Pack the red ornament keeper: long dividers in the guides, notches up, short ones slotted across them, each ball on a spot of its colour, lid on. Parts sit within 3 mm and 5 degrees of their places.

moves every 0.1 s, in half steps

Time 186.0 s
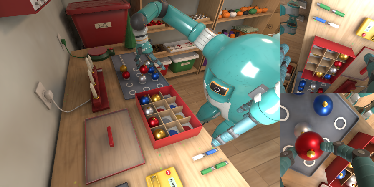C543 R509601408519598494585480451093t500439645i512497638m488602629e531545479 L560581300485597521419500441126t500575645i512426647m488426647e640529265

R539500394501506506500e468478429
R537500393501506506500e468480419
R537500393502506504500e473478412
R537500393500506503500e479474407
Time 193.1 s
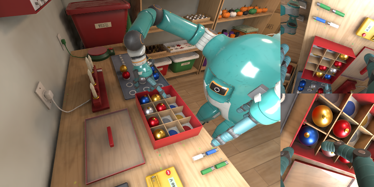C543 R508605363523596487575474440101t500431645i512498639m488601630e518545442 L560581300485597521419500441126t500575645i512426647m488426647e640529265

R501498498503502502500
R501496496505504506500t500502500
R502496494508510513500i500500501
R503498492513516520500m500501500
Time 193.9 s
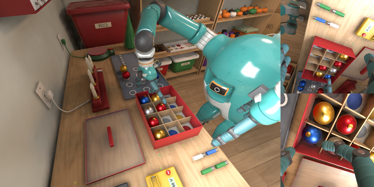C543 R508606362507600495570491429100t500434646i512499641m488604628e520540438 L560581300485597521419500441126t500575645i512426647m488426647e640529265

R500500500
hold
hold
R512508501
R528516503
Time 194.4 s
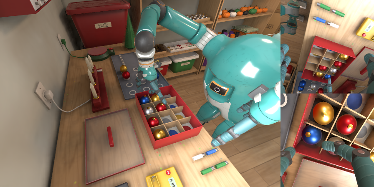C543 R509607362507600495570492429100t500434646i512499641m488604628e520540438 L560581300485597521419500441126t500575645i512426647m488426647e640529265

R538522503
R539522502e504494505
R535522504
R528520503
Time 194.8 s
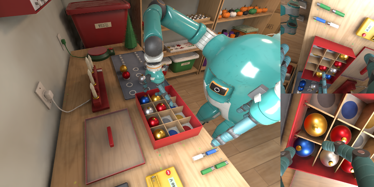C543 R517611363507600495570492429100t500434646i512499641m488604628e520539439 L560581300485597521419500441126t500575645i512426647m488426647e640529265

R516520502
R506520499
R500516500
R500512500
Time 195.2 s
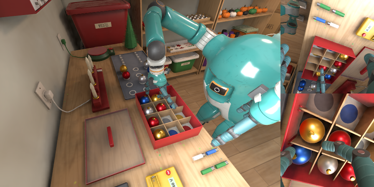C543 R519615363507600495570492429100t500434646i512499641m488604628e520540439 L560581300485597521419500441126t500575645i512426647m488426647e640529265

R500508500
R500506500
R500504500
R500504500
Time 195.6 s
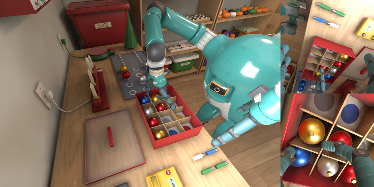C543 R519617363507600495570492429100t500434646i512499641m488604628e519541439 L560581300485597521419500441126t500575645i512426647m488426647e640529265

R498504499
R500504497
R498502496t500499500
R498500496
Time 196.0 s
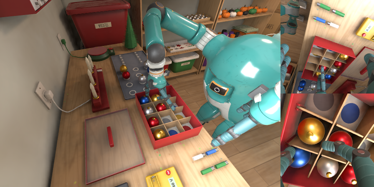C543 R519617362507600495570492429100t500434645i512499641m488604628e519542438 L560581300485597521419500441126t500575645i512426647m488426647e640529265

R498500496
Rt500501500
R500500497t500501500
R499500494
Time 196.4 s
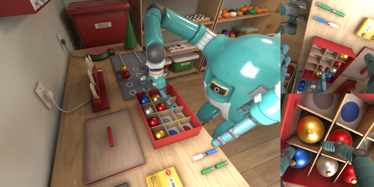C543 R518617362507600495570492429100t500434646i512499641m488604628e519542437 L560581300485597521419500441126t500575645i512426647m488426647e640529265

R499502494
hold
R498500499
R498498499
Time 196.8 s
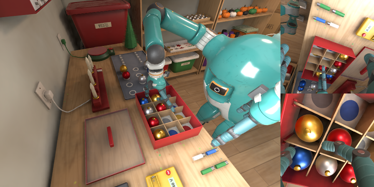C543 R518618361507600495570492429100t500434646i512499641m488604628e519542437 L560581300485597521419500441126t500575645i512426647m488426647e640529265

hold
R500496500
R500488500
R500480500
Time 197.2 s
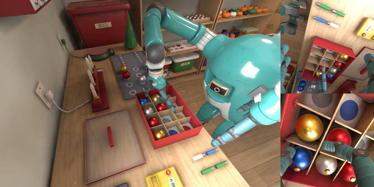C543 R518616361507600495570492429100t500434646i512499641m488604628e519542437 L560581300485597521419500441126t500575645i512426647m488426647e640529265

R500476500
R497474500e507484500
R480472503
R461474506
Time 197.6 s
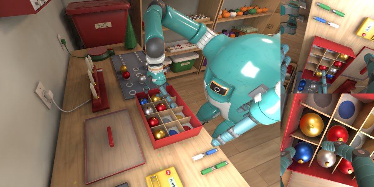C543 R516611361507600495570492429100t500434646i512499641m488604628e520539437 L560580300485597521419500441126t500575645i512426647m488426647e640529265

R454478508
R458478506
R473486502
R490494500
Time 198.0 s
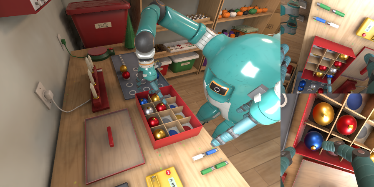C543 R508607362507600495570491429100t500434646i512499641m488604628e520540438 L560581300485597521419500441126t500575645i512426647m488426647e640529265

hold
R500500500
hold
hold
R502506484
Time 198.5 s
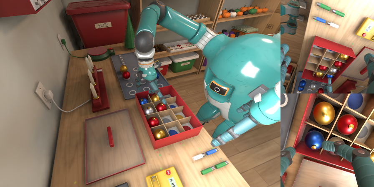C543 R508606362507600495570492429100t500434646i512499641m488604628e520540438 L560581300485597521419500441126t500575645i512426647m488426647e640529265

R504514468
R506518459e500504460
R507516458e501504458
R507514460e502504461
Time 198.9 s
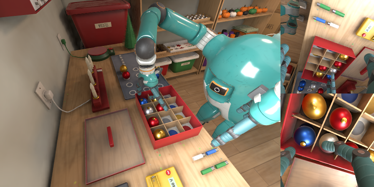C543 R509610354507600495570492429100t500434646i512499641m488604628e519541430 L560581300485597521419500441126t500575645i512426647m488426647e640529265

R506516465
R504520478
R500520490
R500516497
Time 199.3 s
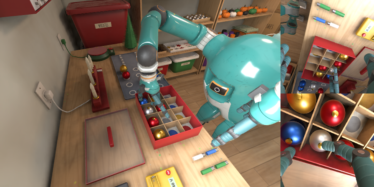C543 R510613349507600495570492429100t500434646i512499641m488604628e519543425 L560581300485597521419500441126t500575645i512426647m488426647e640529265

R500514500
R502512501
R500508500
R500506500
